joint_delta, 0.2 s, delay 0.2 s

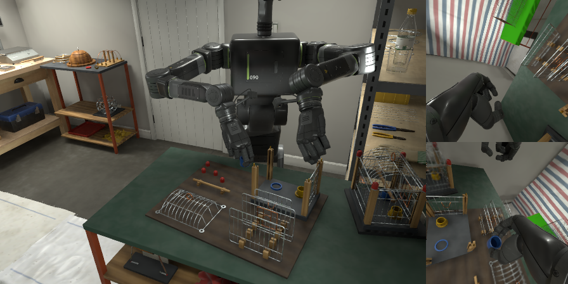R joints 82 36 -82 93 -106 63 -140, 520 -72 215, -18 12 -98, 91 39 -12, 25, tips 15 26 124, 24 65 125, 6 66 125, -10 41 57, -22 41 51. L joints 100 16 -99 63 65 -68 15, 661 131 298, 15 48 -86, -89 45 10, 5, tips 17 -33 106, 18 -61 108, 7 -44 74, -10 -41 66, -22 -39 60. Torso joints 388. Base. Camera 1421 -65 757, -88 -11 -47, -10 99 -4

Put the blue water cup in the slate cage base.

R482444488566505490465485t501514496i499491497m500494498r500500500l500501499 L500499500499500500500501t500500500m500500499r500500499l500500500
